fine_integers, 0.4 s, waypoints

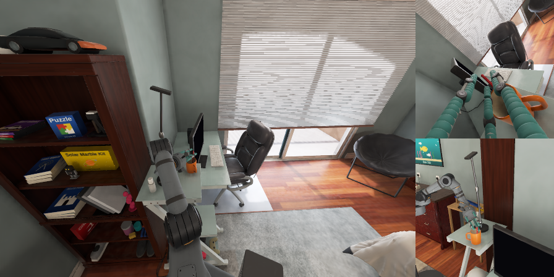R 400 -655 142, -10 -97 -24, -99 10 -1, 38. Base. Camera -26 85 753, 33 -80 -50, -93 -38 0
39988,-65463,14232,12943,-14423,10224,3846,0,0,0

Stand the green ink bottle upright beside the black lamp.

42333,-52486,16093,13728,-12758,8736,3848,-8,14,1
